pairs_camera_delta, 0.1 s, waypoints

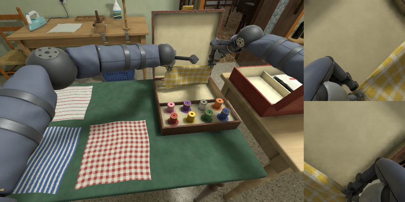R 292 -182 678, -2 58 82, -10 -81 57, 0, tips 16 38 125, 24 49 125, 8 48 126, -10 43 56, -22 42 51. L 89 -163 677, 8 41 91, -20 90 -39, 0, tips 16 -39 125, 19 -51 126, 6 -45 63, -10 -43 56, -22 -42 51. Base. Head 2 45. Camera 1321, 0 -71 -71

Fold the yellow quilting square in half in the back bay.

R: position x=-2 y=+2 z=+13 rotation rx=+0.1 ry=+0.0 rz=+0.0 thumb thumb_x=+1 thumb_y=+24 thumb_z=-10 index index_x=-4 index_y=-11 index_z=-5 middle middle_x=-3 middle_y=-12 middle_z=-7 ring ring_x=+0 ring_y=+0 ring_z=+0 little little_x=+1 little_y=-1 little_z=+1 | L: position x=-1 y=+4 z=+13 rotation rx=-0.2 ry=+0.0 rz=+0.0 thumb thumb_x=+1 thumb_y=-20 thumb_z=-8 index index_x=+1 index_y=+19 index_z=-9 middle middle_x=+0 middle_y=+0 middle_z=+1 ring ring_x=+0 ring_y=+0 ring_z=+0 little little_x=+1 little_y=+1 little_z=+1 | base forward=+0 left=+0 turn_left=+0.0 | head pan=-0.6 tilt=+0.5
